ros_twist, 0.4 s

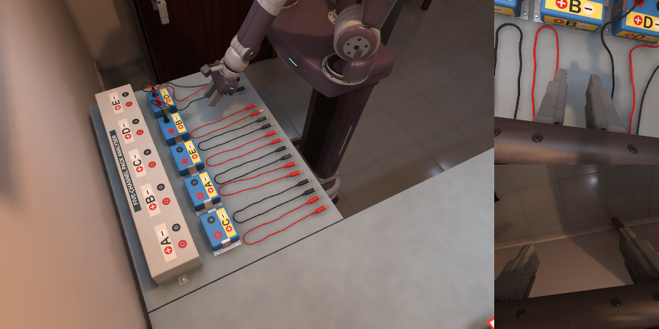R 398 -504 126, 0 0 -100, 0 100 0, 94. L 391 -18 105, 47 -18 -86, -8 -98 16, 25. Base. Camera 613 705 870, -24 -49 -84, -90 44 0

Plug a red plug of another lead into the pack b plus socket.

right_twist: {linear: {x: 0.000, y: 0.000, z: 0.000}, angular: {x: 0.00, y: 0.00, z: 0.00}}
right_gripper: {position: 0.094}
left_twist: {linear: {x: -0.217, y: 0.068, z: -0.054}, angular: {x: 0.05, y: 0.87, z: 0.01}}
left_gripper: {position: 0.025}
cmd_vel: {linear: {x: 0.000, y: 0.000}, angular: {z: 0.000}}
